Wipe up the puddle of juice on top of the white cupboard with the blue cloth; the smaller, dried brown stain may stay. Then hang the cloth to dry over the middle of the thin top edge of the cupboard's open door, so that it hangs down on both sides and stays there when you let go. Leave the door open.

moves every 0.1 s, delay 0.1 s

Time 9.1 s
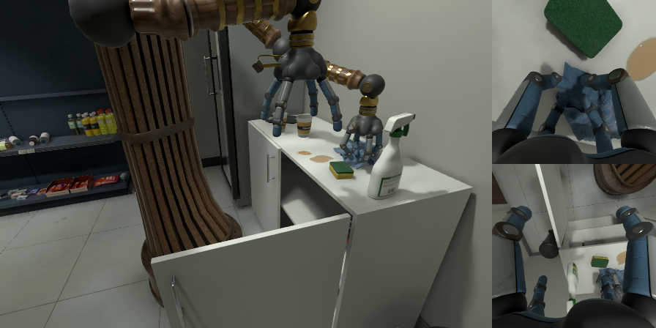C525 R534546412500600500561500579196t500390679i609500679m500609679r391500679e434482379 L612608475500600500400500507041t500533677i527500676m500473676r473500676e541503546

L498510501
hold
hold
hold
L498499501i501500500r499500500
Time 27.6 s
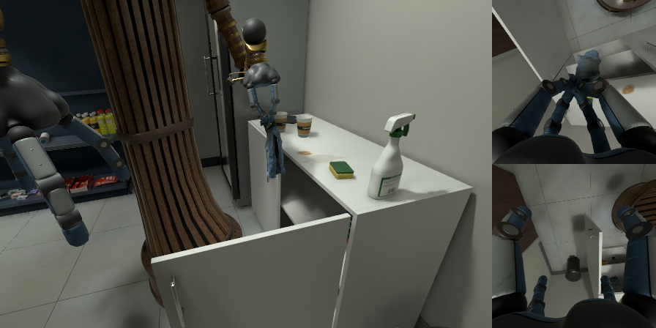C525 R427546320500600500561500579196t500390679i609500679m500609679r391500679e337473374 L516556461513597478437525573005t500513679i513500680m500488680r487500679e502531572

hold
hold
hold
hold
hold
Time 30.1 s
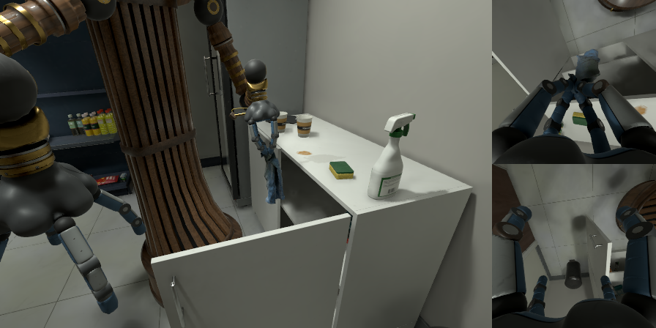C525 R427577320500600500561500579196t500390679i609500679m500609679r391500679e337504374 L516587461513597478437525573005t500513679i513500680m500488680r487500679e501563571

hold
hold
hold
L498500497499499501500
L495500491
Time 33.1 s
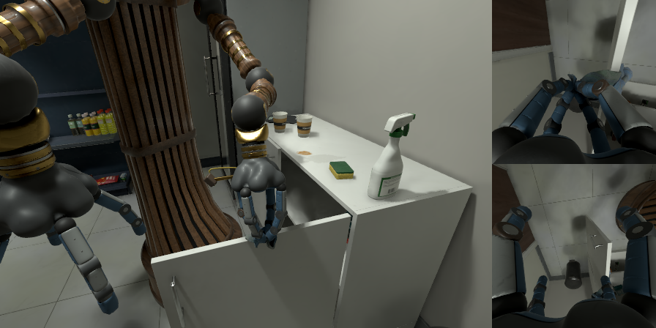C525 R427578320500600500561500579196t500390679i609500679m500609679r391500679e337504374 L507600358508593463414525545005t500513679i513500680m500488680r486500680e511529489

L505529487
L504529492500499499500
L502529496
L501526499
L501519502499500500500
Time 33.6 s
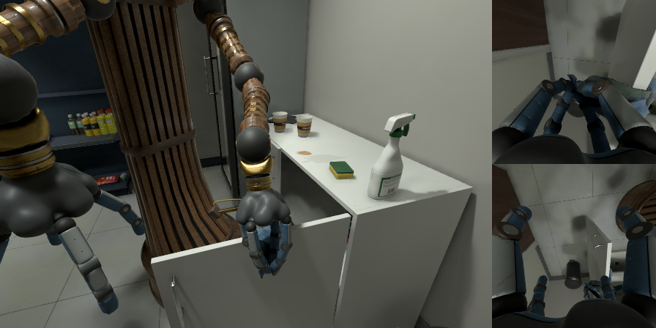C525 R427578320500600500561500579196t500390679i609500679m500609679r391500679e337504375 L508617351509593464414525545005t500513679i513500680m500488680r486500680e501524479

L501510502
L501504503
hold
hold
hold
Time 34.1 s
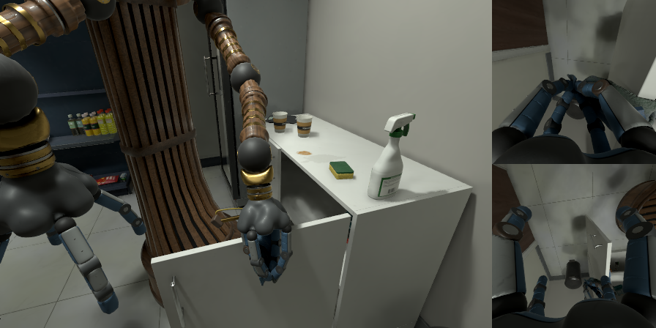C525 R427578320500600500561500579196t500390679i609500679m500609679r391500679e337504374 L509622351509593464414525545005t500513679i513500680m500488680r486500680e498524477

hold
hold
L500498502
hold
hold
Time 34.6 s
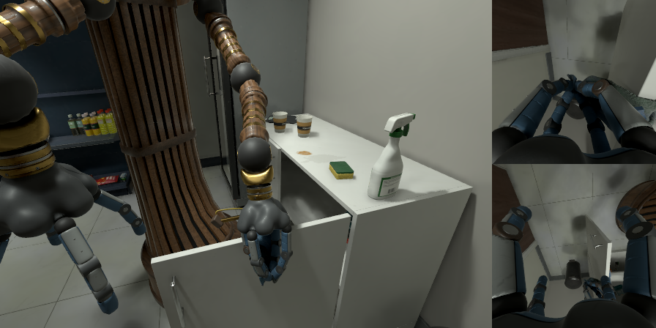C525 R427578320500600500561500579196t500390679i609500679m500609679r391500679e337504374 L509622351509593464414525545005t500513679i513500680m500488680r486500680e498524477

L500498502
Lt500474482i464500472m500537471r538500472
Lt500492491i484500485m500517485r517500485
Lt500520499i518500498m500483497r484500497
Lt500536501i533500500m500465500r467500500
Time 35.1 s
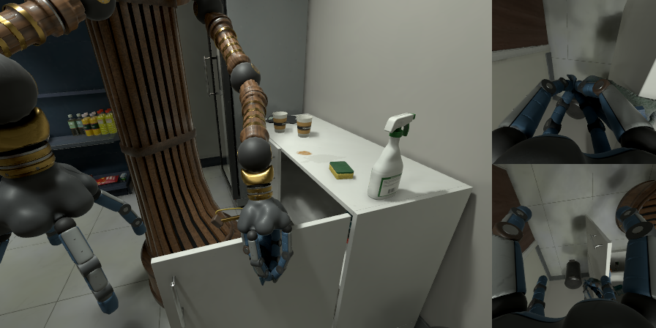C525 R427578320500600500561500579196t500390679i609500679m500609679r391500679e337504374 L509621351509593464414525545006t500514678i514501678m500488678r486501678e498524477

Lt500535502i538499502m500460502r462499502
Lr472500503
Li512500500m500488500r488500500
Li502500501m500497501r497500501
Li499500500
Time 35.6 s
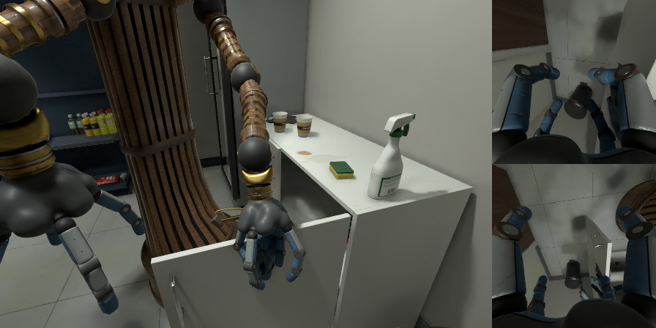C525 R427578320500600500561500579196t500390679i609500679m500609679r391500679e337504374 L509621351509593464414526545081t500550679i551500678m500449678r450500679e498524477

Li499500500m500501500r501500500
L500497502m500501500
L500494502
L500490502
L500483502
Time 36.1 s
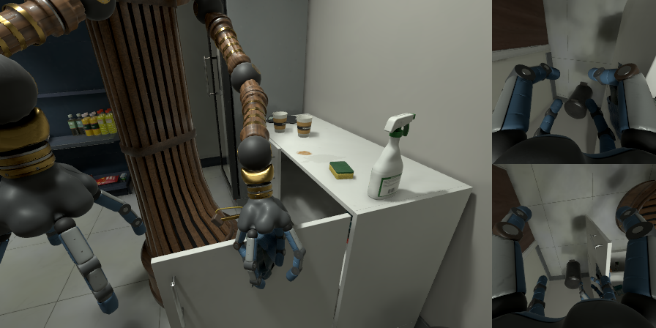C525 R427578320500600500561500579196t500390679i609500679m500609679r391500679e337504374 L509620351509593464414526545080t500550679i550500679m500450679r450500679e498524477

L500476501e509494500
L499469500
L500464502
L499462504
L498460507
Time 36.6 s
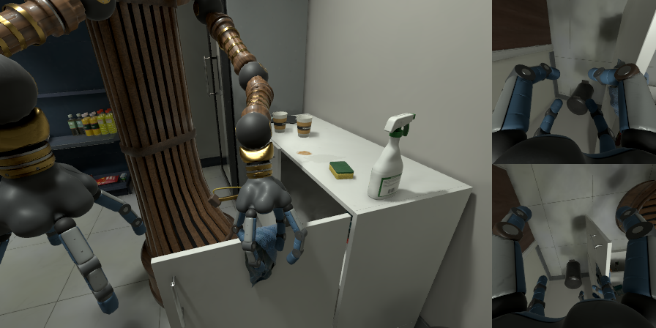C525 R427578320500600500561500579196t500390679i609500679m500609679r391500679e337504374 L509605351509593463414526544080t500550679i550500679m500450679r450500679e505524481

L497457512e516497507
L496456516e517497509
L497459517e514497507
L496464515
L496471512
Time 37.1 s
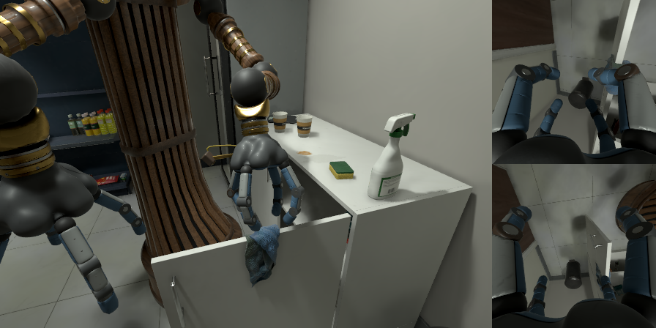C525 R427577320500600500561500579196t500390679i609500679m500609679r391500679e337504375 L507583358509592463414526544080t500550679i550500679m500450679r450500679e514525487

L498478510
L498486507
L499492504
L500496502
L500498502
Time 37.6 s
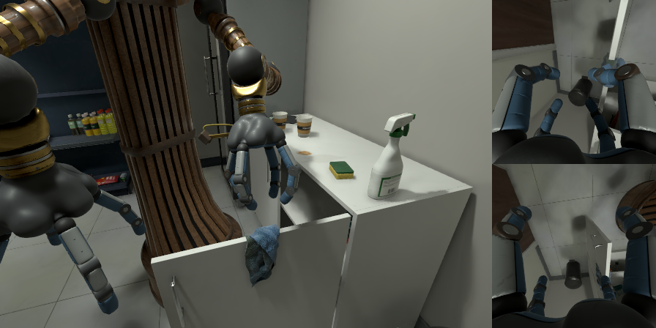C525 R427578320500600500561500579196t500390679i609500679m500609679r391500679e337504374 L506574361509593463414526545080t500550679i550500679m500450679r450500679e517524489

hold
hold
hold
hold
hold
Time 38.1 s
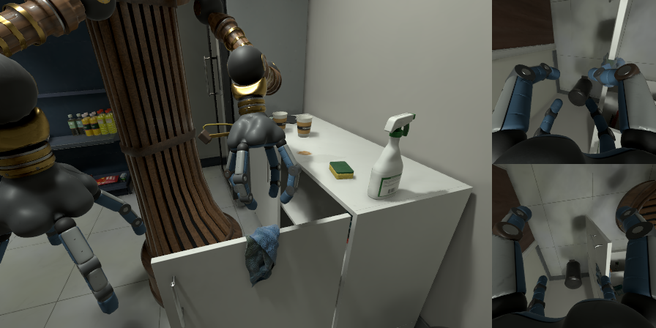C525 R427578320500600500561500579196t500390679i609500679m500609679r391500679e337504375 L506574361509593464414526545080t500550679i550500679m500450679r450500679e517524489

hold
hold
hold
hold
hold
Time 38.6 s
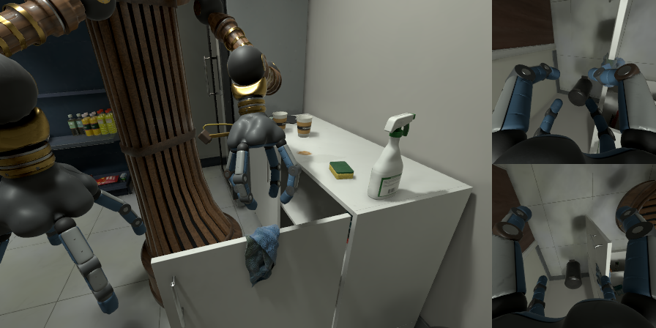C525 R427578320500600500561500579196t500390679i609500679m500609679r391500679e337504375 L506574361509593464414525545080t500550679i550500679m500450679r450500679e517524489

hold
hold
hold
hold
hold
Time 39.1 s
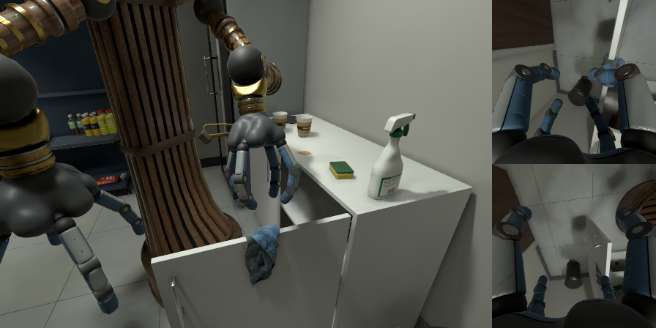C525 R427578320500600500561500579196t500390679i609500679m500609679r391500679e337504375 L506574361509593464414526545080t500550679i550500679m500450679r450500679e517524489

done
